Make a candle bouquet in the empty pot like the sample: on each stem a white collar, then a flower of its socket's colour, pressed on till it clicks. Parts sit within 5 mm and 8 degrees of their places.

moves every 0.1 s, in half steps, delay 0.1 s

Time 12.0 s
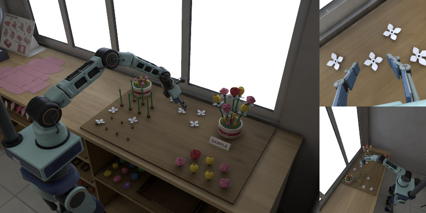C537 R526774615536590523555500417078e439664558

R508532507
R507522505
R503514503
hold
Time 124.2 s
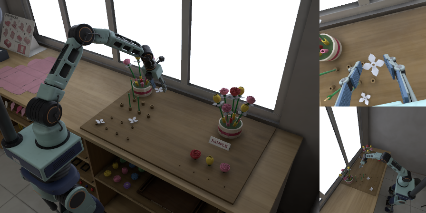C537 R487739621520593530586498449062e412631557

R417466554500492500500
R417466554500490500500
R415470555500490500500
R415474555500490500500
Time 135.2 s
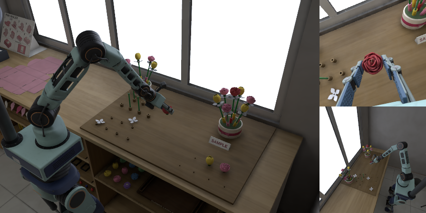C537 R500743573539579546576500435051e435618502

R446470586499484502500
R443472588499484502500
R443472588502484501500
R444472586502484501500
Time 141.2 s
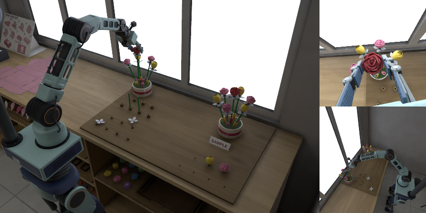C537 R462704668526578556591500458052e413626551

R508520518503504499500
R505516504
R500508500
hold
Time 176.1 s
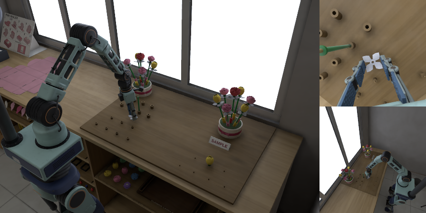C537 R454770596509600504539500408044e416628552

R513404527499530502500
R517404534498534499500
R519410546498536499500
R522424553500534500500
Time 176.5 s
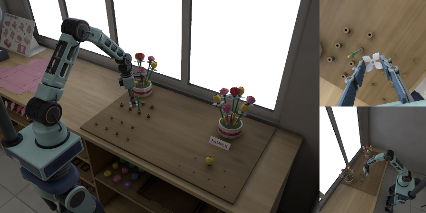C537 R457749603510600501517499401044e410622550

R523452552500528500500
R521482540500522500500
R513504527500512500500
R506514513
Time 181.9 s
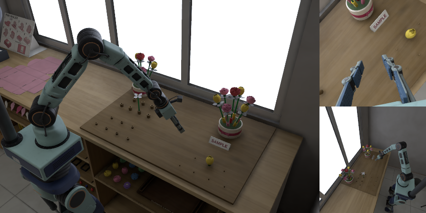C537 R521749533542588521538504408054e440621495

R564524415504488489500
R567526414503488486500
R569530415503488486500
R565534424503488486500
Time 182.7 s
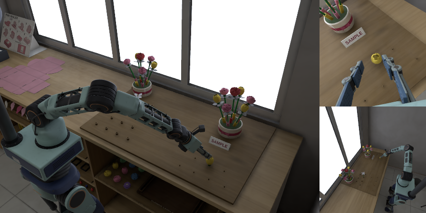C537 R548762504551579533553501415054e450649457

R504508501
hold
hold
hold
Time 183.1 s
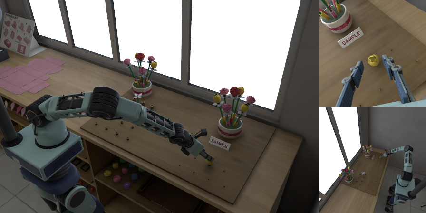C537 R549764504551579534553501415054e451651456

R504510501
R507520505498502499500
R512534509
R515544512
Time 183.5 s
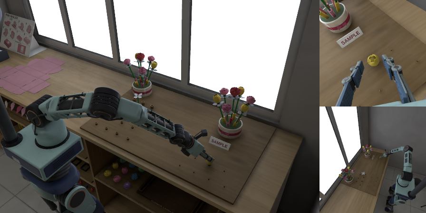C537 R550767504552579533553500415054e453654458

R515546510
R514538509
R509528505
R506518502
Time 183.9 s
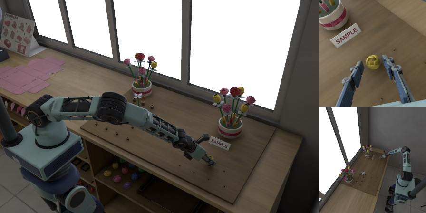C537 R553776507552579533553501415054e457661460

R504506500
hold
R499500502
R499500502500502500480
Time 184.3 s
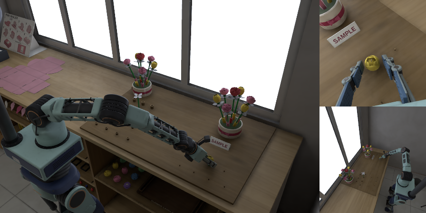C537 R554777507552579532553500415054e457662461

R500500500
hold
hold
hold
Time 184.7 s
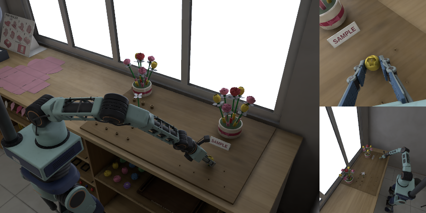C537 R554777507552579532552500415036e458662461

R500500500500500500497
hold
hold
R500492500500500500494
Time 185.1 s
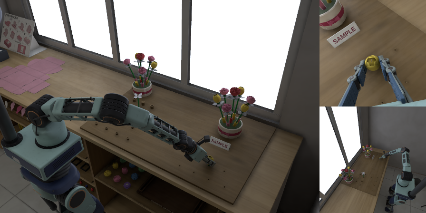C537 R554777507552579532552500415035e458662461

R499482502
R495466507500498500500
R488456515500496500500
R473450531500494500500
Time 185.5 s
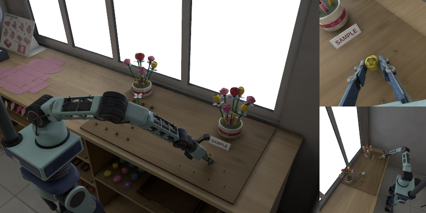C537 R553772508552579532553500415034e456656461

R458452548500492500500
R448454564500490500500
R441458572500488500500
R437462575500486500500
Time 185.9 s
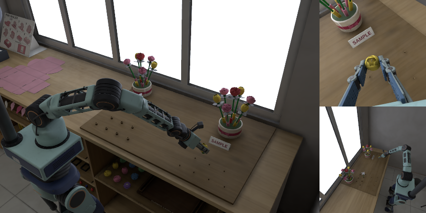C537 R543762519550579535558500418034e451643467

R437466575501486503500
R437466576501486503500
R436468578500486500500
R434468578500486500500
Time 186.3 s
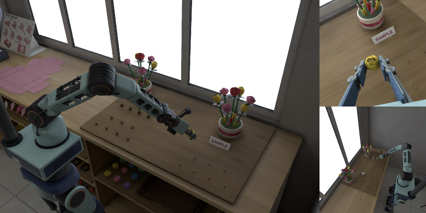C537 R529754536546579540566500425034e447633474

R434470578502486501500
R434472578502486501500
R436472578500488500500
R435474580500488500500
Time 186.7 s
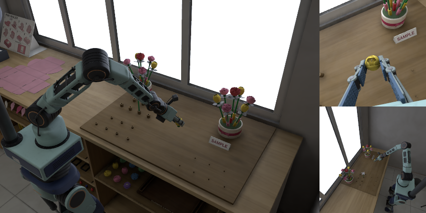C537 R514747552542579545573500432034e442624483

R433476580499486502500
R435476576500486500500
R434476578500486500500
R432478579500486500500
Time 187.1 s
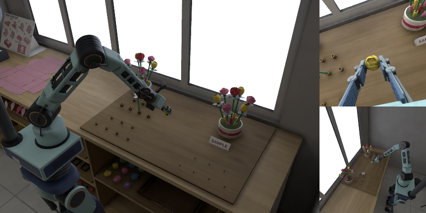C537 R499742570538579549580500439034e436618494

R433480580500488500500
R433482581502488501500
R431484581502486501500
R432486579500486500500
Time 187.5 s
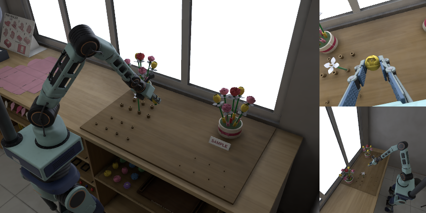C537 R484738587533579552585500447034e429614506

R433486580500486500500
R433490580500488500500
R434496578500488500500
R445508565500490500500
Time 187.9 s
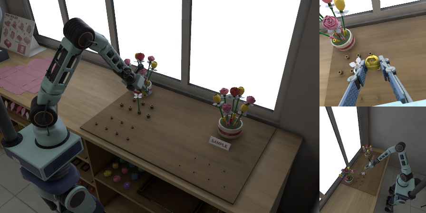C537 R467735606527579555590499457034e423612518

R461516547502492501500
R477520528502494501500
R492518510
R497510501
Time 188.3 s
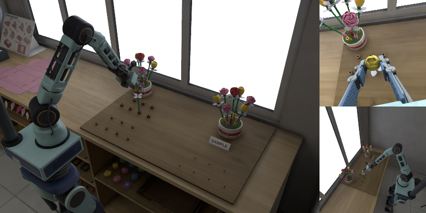C537 R461739613524579557592500461035e423614524

hold
R500500500
hold
hold
R500504500
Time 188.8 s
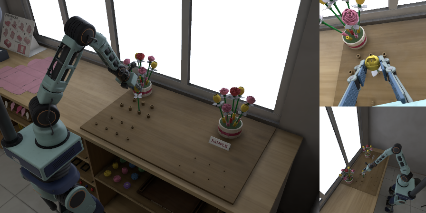C537 R461739613524579557592500461035e423615524

R500508500
R499510502
R499512502
R500510500
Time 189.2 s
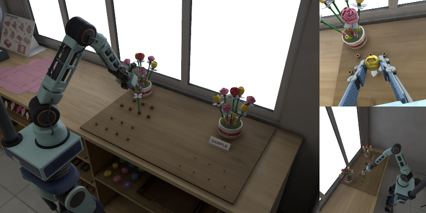C537 R461741613524579557592500461035e424616525

R501510498
R501512498
R500512500
R500512500
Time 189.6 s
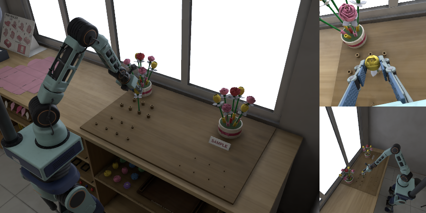C537 R461744613524579557592500461035e426617526

R500510500
R500510500
R498516499
R499520497497500501500
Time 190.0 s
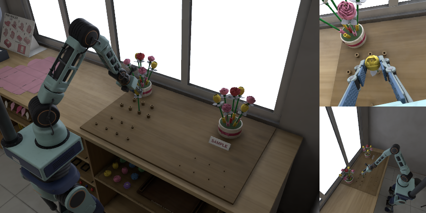C537 R461745613525578557592500461035e427618527

R500524496
R500528496495500502500
R498532495
R501502503500500500500
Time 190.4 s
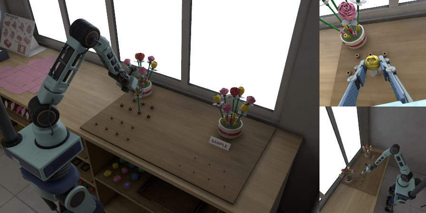C537 R461745614525578558592500461035e427619527

hold
hold
hold
hold
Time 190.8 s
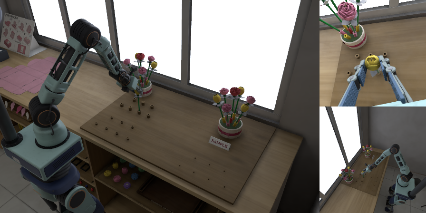C537 R461745614525578558592500461035e427618527

hold
R501494498
R500484500
R502468501
R501454503
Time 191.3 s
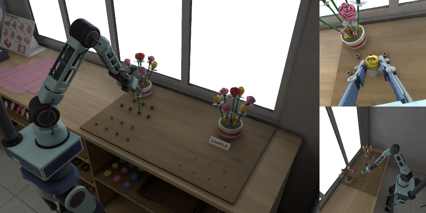C537 R462742614525578558592500461035e425616525

R500444506501500498500
R492442514501500496500
R486440531507500494500
R478440547511502489500
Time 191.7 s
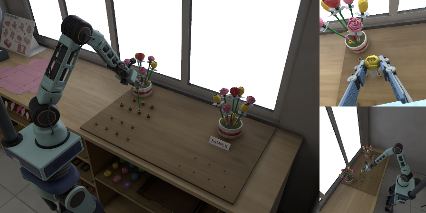C537 R461731616526577559592499461035e417611523

R468442563514502486500
R459446574515502484500
R459458581515502484500
R458466587516500485500
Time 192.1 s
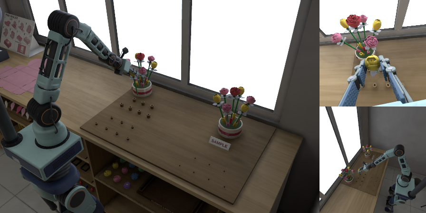C537 R453719630534567566591494459035e403608531

R458484587516500485500
R464500583514502486500
R475516572511502489500
R486526553508500490500
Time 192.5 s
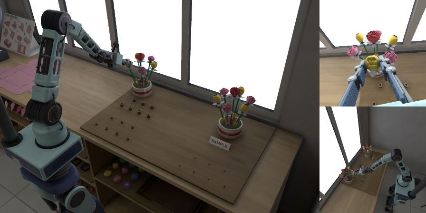C537 R445717651542555572589488457035e395614545

R498526527
R499520513503498499500
R500510504
hold
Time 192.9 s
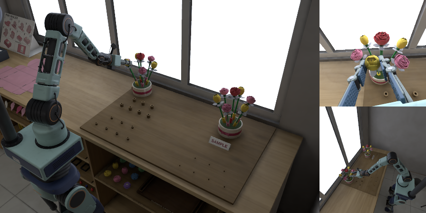C537 R445722655543552574589487457035e397618550

hold
hold
R501502498
R499506497
R498510499
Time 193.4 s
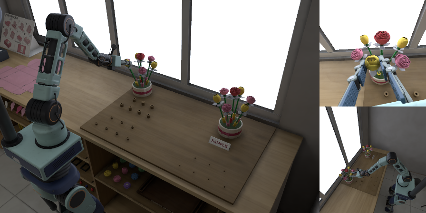C537 R445722655543552574590487457035e397618550

R499510502
R503510503
R504510501
R502510501
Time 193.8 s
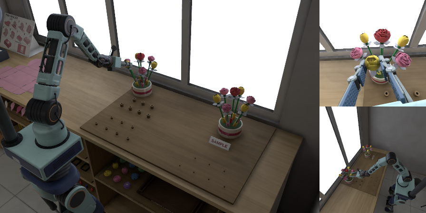C537 R445724655543552574590487457035e398619551

R501510503
R503510503
R503510503
R502508501e511506504
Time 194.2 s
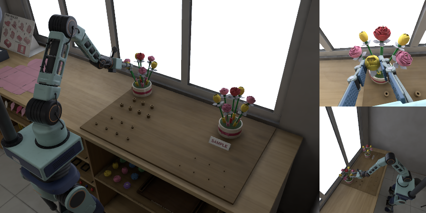C537 R445726655543552574590487457035e399621553

R502510501
R504510501
R503510503
R503510503
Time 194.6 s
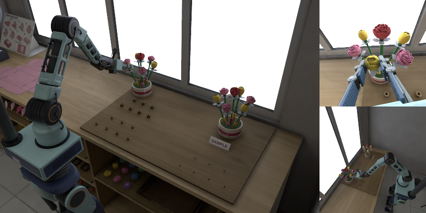C537 R446729656543552574590487457035e401622554

R502510501
R502510501
R501508503
R501506503
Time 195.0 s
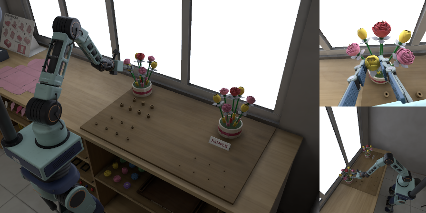C537 R446731656543552574590487457035e402624555

hold
hold
hold
R500500500500500500518
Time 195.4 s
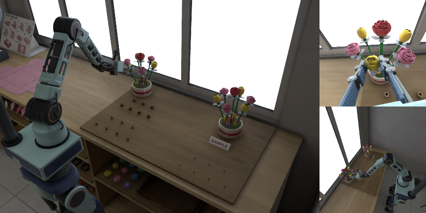C537 R447731657543552574590487457035e402624555

hold
hold
hold
R497498497
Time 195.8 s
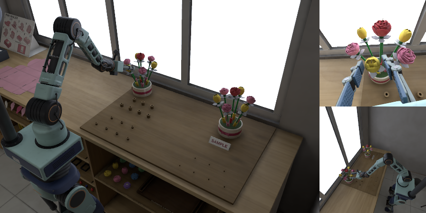C537 R447731657543552574590487457053e402624555

R493492489
R489480479
R480470467
R474460456
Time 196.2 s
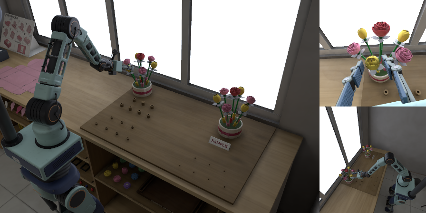C537 R443726651543552574590487458053e400619551

R471454446
R470450437
R469446430
R473454441
